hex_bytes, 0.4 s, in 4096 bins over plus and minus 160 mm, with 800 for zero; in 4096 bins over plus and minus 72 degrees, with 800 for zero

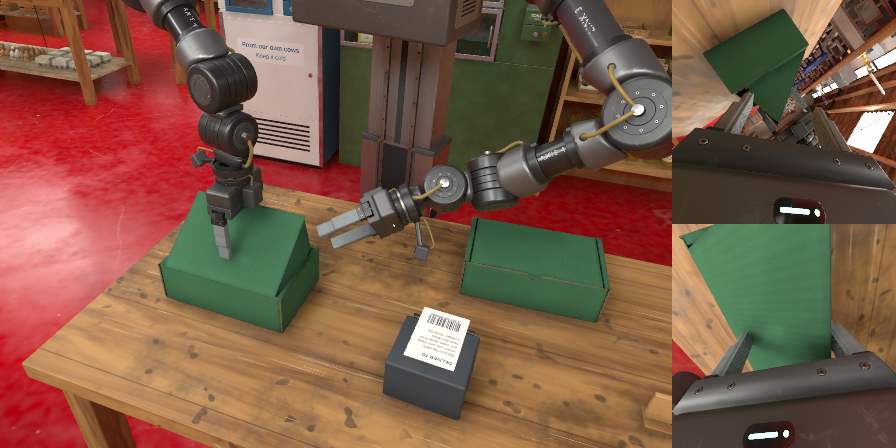R -171 546 767, 0 100 -1, 37 1 93, 95. L -3 515 727, -91 41 -9, -26 -73 -64, 82. Base. Camera 665, 0 56 83, 100 -1 0

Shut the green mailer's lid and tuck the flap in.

7FE86A8AF8718038021A8B348263C2855A947ECAF7800800800
